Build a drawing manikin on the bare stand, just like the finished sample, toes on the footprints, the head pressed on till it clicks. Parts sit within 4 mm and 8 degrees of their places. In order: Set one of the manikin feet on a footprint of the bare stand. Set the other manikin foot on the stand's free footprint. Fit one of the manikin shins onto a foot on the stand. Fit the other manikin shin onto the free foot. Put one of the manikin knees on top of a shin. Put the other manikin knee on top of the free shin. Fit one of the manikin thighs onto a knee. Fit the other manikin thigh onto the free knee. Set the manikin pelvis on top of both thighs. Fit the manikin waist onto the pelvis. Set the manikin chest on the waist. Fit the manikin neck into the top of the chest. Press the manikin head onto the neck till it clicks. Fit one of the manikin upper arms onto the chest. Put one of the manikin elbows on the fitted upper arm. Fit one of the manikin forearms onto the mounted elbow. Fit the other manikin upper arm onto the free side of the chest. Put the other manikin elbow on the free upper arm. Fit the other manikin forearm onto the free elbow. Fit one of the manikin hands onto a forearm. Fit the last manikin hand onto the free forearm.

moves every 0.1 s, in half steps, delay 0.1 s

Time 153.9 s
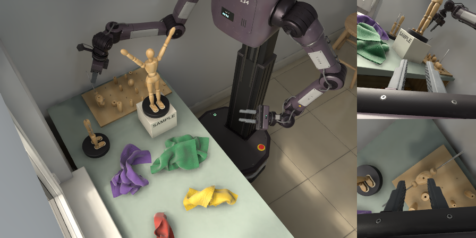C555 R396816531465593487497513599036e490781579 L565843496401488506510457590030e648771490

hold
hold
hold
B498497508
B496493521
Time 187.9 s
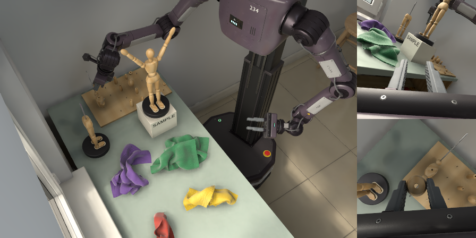C555 R402807513457590510515496599033e483773567 L572843484401488505510457590030e656771479

R476418445498464498500
R480422443498464500500
R485428440498464502500
R489432439497464504500
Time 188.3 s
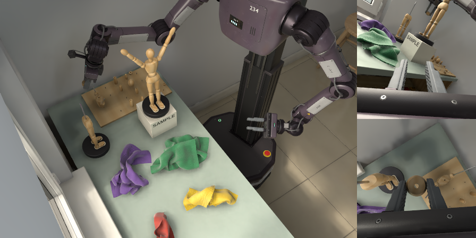C555 R396787498459591496483497599033e477763549 L573843484401488505510457590030e656771480

R493438438497464506500
R500446435495466507500
R509460439492468509500
R516476446492470509500
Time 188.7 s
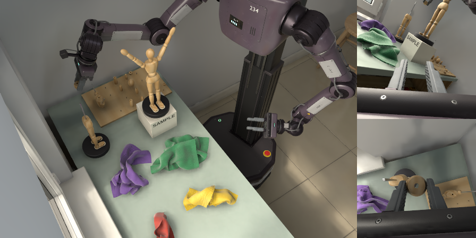C555 R394776485458589484461498592033e473757544 L573843484401488505510457590030e656771480

R515500464495480505500
R511520484496488501500
R507518495
hold
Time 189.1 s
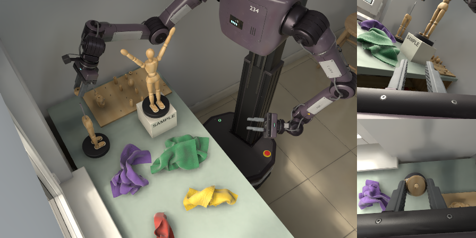C555 R397776476458587473446500584033e473757546 L573843484401488505510457590030e656771480

hold
hold
hold
hold
hold
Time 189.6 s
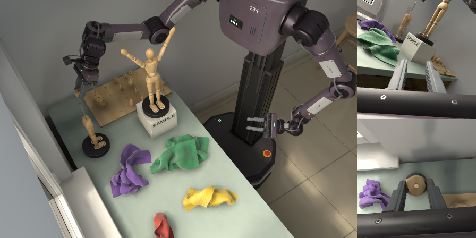C555 R397776476458587473446500584033e473757546 L573843484401488505510457590030e656771480

hold
R504498503
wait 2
R502498502
R501502496
R497506481502500500500
R497512473
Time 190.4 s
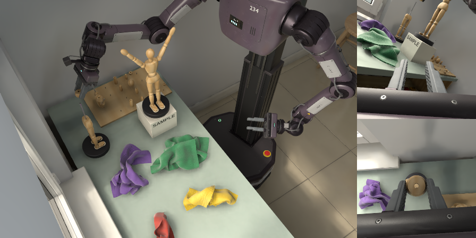C555 R397777474458587473446500584033e472756545 L573843484401488505510457590030e656771480

R497518473502500500500
R499520484502500500500
R501516494
R502512500
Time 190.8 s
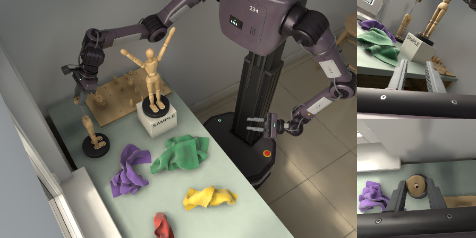C555 R396781470458587475446498584033e470754545 L573843484401488505510457590030e656771480

R502512502
R501512504
R504514503
R502510500
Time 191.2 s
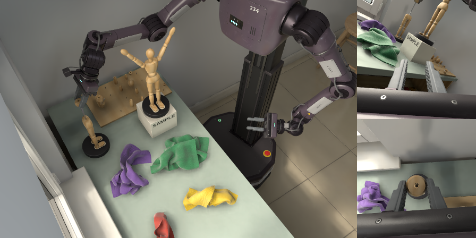C555 R396785470458587475446498584033e470755547 L573843484401488505510457590030e656771480

hold
hold
hold
hold
R502520502
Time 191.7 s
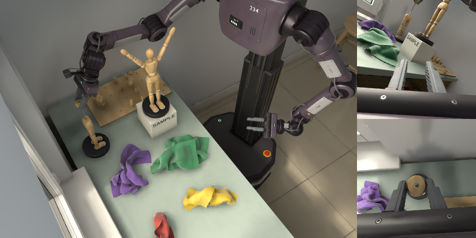C555 R396786470458587475446498584033e470755548 L573843484401488505510457590030e656771480

R502546502
R502568502
R504578503
R504574503e508516514
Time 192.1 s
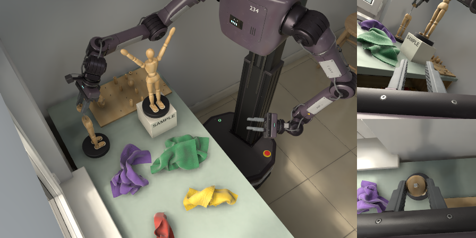C555 R396797470458588475446498584033e471758552 L573843484401488505510457590030e656771480

R504560503
R504542503
R502522502
R502508500
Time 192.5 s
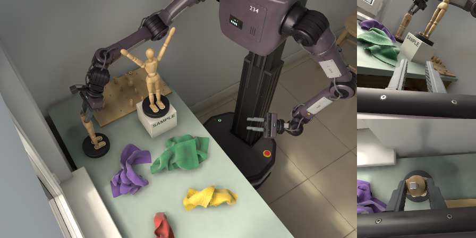C555 R396809470458587475446498584033e472760553 L573843484401488505510457590030e656771479

hold
hold
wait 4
R502498498500500500510
R502498498500500500508
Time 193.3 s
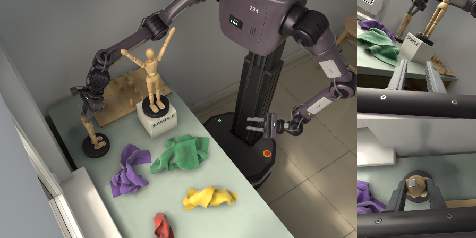C555 R396810470458587475446498584033e472760553 L573843484401488505510457590030e656771479

hold
hold
hold
R502498502
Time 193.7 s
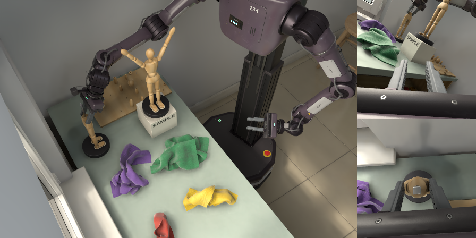C555 R396810470458587475446498584041e472760553 L573843484401488505510457590030e656771479

R501486504
R501466504
R502440502
R502414500
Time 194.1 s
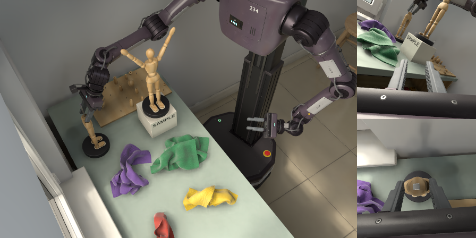C555 R396803470458587475446498584041e471759553 L573843484401488505510457590030e656771479

R500398500e496480469
R500392500e497476461
R501402504e497474459
R500418510500502498500
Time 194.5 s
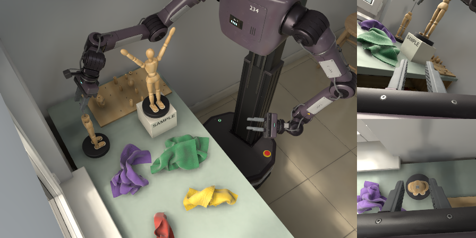C555 R396781470458587475446498584041e471755546 L573843484401488505510457590030e656771480

R498450530499510496500
R497488558496520491500
R497520573492528486500
R499534573492532486500
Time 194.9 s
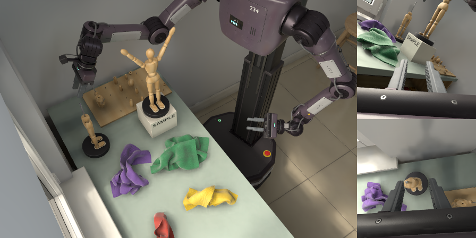C555 R395776479460589477455503589041e472755543 L573843484401488505510457590030e656771480

R504538566492532486504
R508538556492532488500
R509538550494534489500
R511538549494534489500
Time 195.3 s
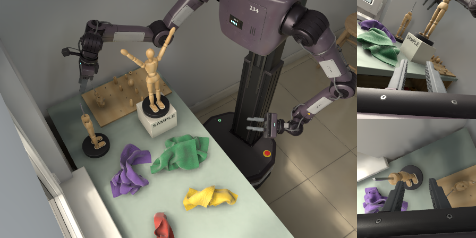C555 R396785492464591480479513597041e477762546 L573843484401488505510457590030e656771480

R512538547492534488500
R512538545492534488500
R512540543494534489500
R513542541494534489500
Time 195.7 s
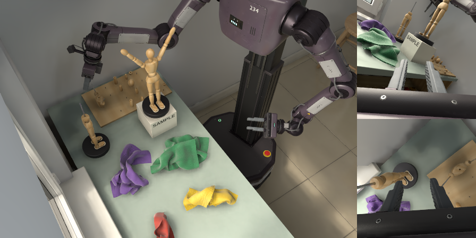C555 R398794502467593484507519598045e482768549 L573843484401488505510457590030e656771479

R511538539496530491500
R508532532497524493500
R506520521497516495500
R504508509498508498500
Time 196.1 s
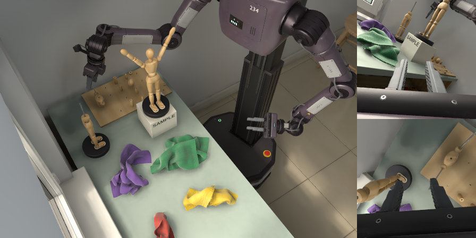C555 R400802510471595488529521593045e486773553 L573843484401488505510457590030e656771479

hold
hold
hold
B499497503
B495487512
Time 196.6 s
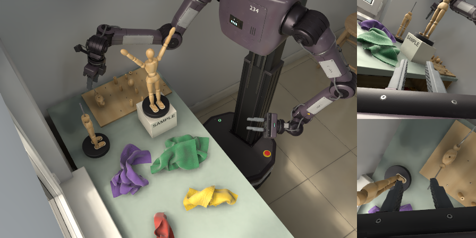C555 R400803510471595488531521593045e487773554 L573843484401488505510457590030e656771479

B491473524
B487460535
B484451543
B483447547
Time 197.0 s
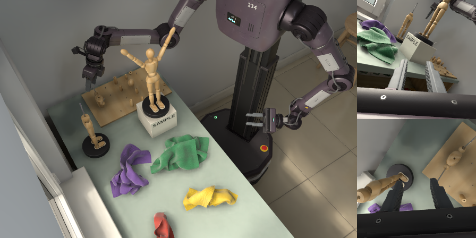C555 R398802507472595486524521595045e481773557 L572843493401488499504457590030e655771494

B483447546
B484452543
B487461536
B491473525
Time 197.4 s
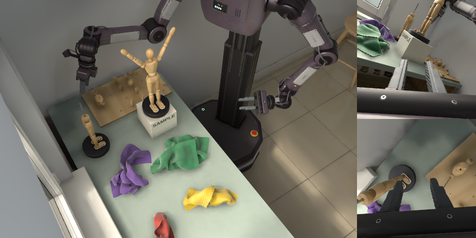C555 R391803504474595482511521597045e468773564 L566842514402489485491458590030e648771526

B496486513
hold
hold
hold
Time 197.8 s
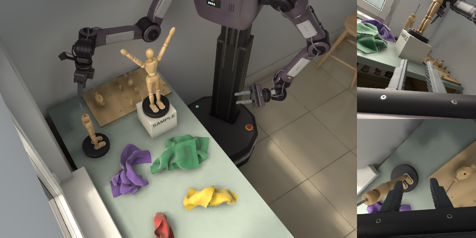C555 R390803501475595481506521598045e463773565 L563843520403489480486457589030e645771537

hold
hold
hold
hold
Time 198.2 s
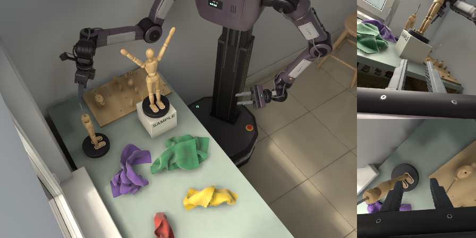C555 R390802501475595481506521598045e463773565 L564843520403488480486457589030e645771536

hold
hold
R503500504500502500500
R502512514499510497500
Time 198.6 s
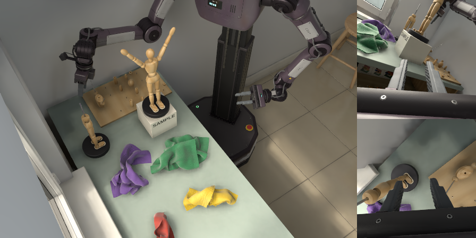C555 R390803501475595481506521598045e463773565 L564843520403488480486457589030e645771536

R501524525499518493500
R503536532498526490500
R506548538499532488500
R506552543502534487500
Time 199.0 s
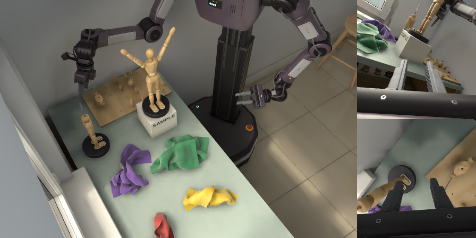C555 R391809506478596484523521595045e465776569 L564843520403488480486457589030e645771536

R505554540502534487500
R508558539502534487500
R508558539504534486500
R508556539504534486500
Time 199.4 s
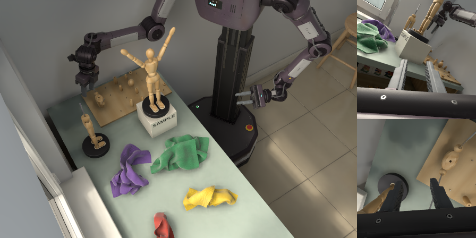C555 R392821514484598489546517587045e467778573 L564843520403488480486457589030e645771536

R511556538503534488500
R511552538505534489500
R511548538505534489500
R512546539503534488500
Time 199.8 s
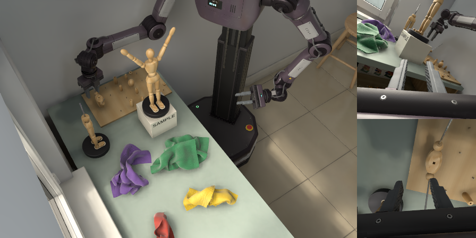C555 R394835523492600497571507570045e468779577 L564843520403488480486457589030e645771536

R512546536503532488500
R510542527503522493500
R506536516502512496500
R504520506
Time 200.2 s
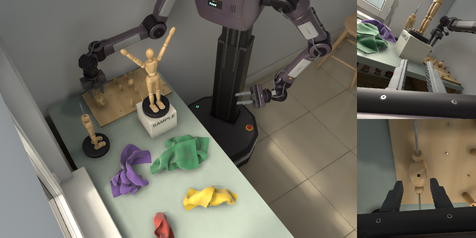C555 R396844530499600500584501555045e468780579 L564843520403488480486457589030e645771536

R503504504500502500500
hold
hold
R500514500
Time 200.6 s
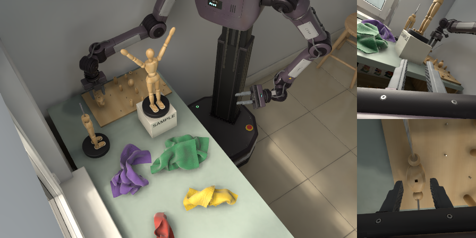C555 R396847530500600500585500553045e468780580 L564843520403488480486457589030e645771536

R500530500
R500534500
R500532500
R502528501
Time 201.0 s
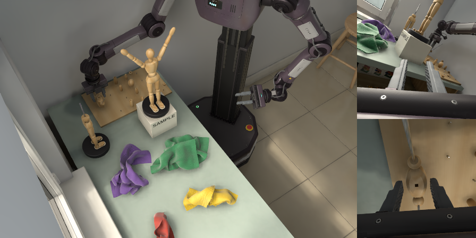C555 R396853530500600500585500553045e465779580 L564843520403488480486457589030e645771536

R502522501
R502510501
R502502501
hold
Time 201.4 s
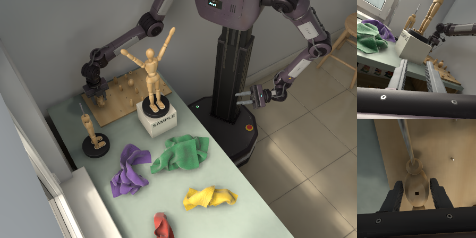C555 R396857530500600500585500553045e465778580 L564843520403488480486457589030e645771536

R502498501498498499480
hold
R502498501500500500500
hold
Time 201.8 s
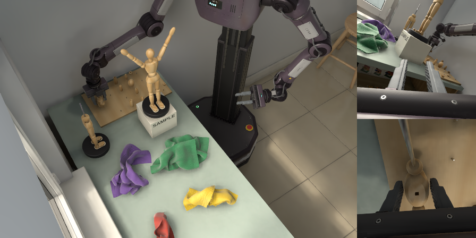C555 R396857530500600500584500554045e464778580 L564843520403488480486457589030e645771536

hold
hold
hold
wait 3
R501478503
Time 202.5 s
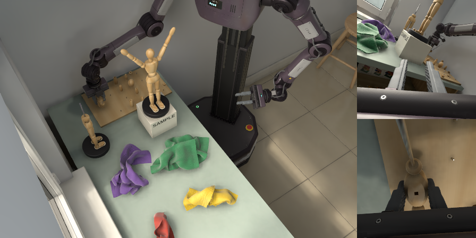C555 R396857530500600500585500553033e464778580 L564843520403488480486457589030e645771536

R501458503
R502442501
R504428497
R509414482
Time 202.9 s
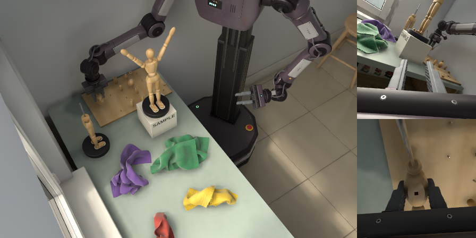C555 R396850530500600500585500553033e467780580 L564843520403488480486457589030e645771536

R511406463498500499500
R506408445495500497500
R498412435494500499500
R481416432493500501500
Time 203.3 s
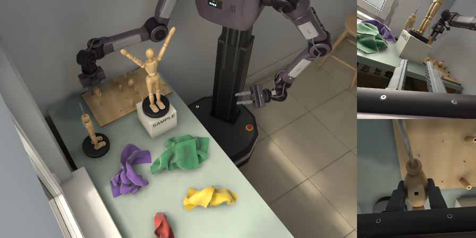C555 R397828521501600497585501553033e469778568 L564843520403488480486457589030e645771536

R467418438495500502500
R465416444496498503500
R468412445500498504500
R474410443502498505500
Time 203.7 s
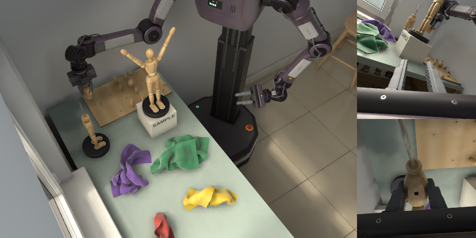C555 R391812508499600494584504554033e463771560 L564843520403488480486457589030e645771536

R479408446502498505500
R486408445502498505500
R491406445503498504500
R500408445503498504500
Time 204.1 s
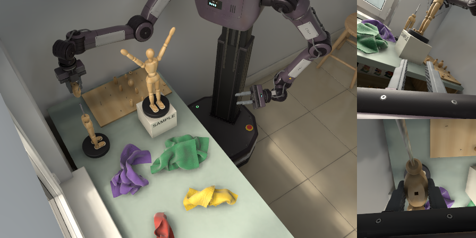C555 R386792495496600496583506555033e454758552 L564843520403488480486457589030e645771536

R512410442503498504500
R532416442503500499500
R550426442502502496500
R562456448501502494500
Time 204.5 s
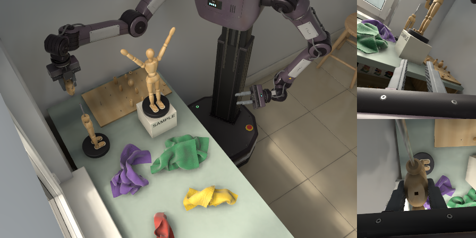C555 R390771480495600499583504556033e452742541 L564843520403488480486457589030e645771537

R566488458502500492500
R547516476
R522530491499500497500
R509524500
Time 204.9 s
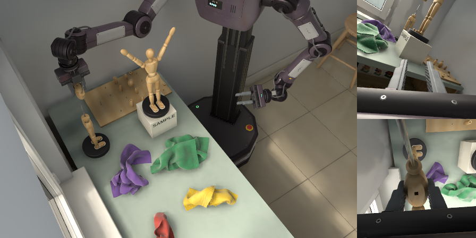C555 R401770472499600500583501556033e456743538 L564843520403488480486457589030e645771537

hold
hold
hold
hold
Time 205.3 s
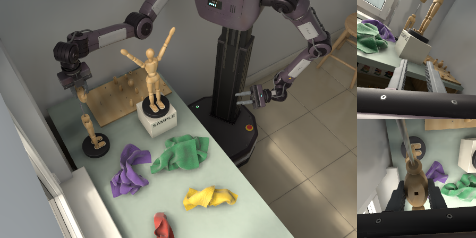C555 R401772472500600499583500555033e456743538 L564843520403488480486457589030e645771536

hold
R500498504
hold
R500498504
hold
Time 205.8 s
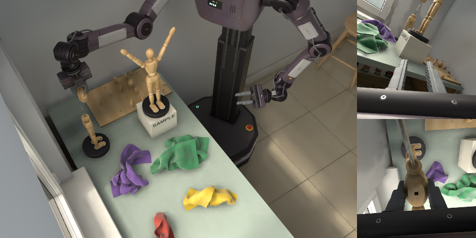C555 R401772472500600499583500555033e456743538 L564843520403488480486457589030e645771537

hold
hold
R490502498500502500500
R481508493
R481512493500502500500
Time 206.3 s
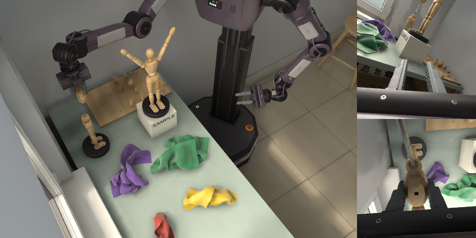C555 R400773471500600500584500555033e455742538 L564843520403488480486457589030e645771537

R488514497500502500500
R496512500
R501510503
R503510504
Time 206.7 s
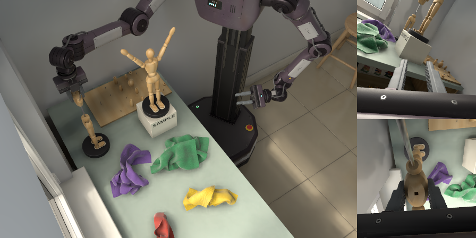C555 R397776470500600500584500554033e453738538 L564843520403488480486457589030e645771537

R503510504
R503510504
R503508504
R504504502
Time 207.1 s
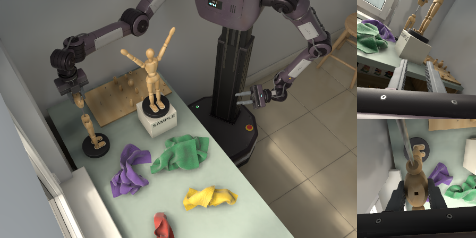C555 R397779470500600500584500554033e453740539 L564843520403488480486457589030e645771537

hold
hold
R501496503
hold
hold
